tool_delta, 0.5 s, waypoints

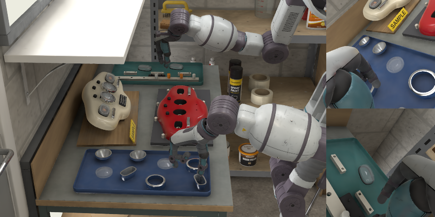R -3 851 2008, 1 100 0, -41 0 91, 12, tips 21 35 153, 23 80 155, 9 55 93. L 67 857 1205, 1 100 0, 88 -1 -48, 41, tips 22 -16 153, 21 -100 155, 8 -54 93. Base. Camera 925, 0 48 88, 100 1 0

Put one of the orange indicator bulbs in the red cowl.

R471467495500501432499t500501500i500500500m500500501 L500500500500500500501t500500500i500500500m500500500 B500500500
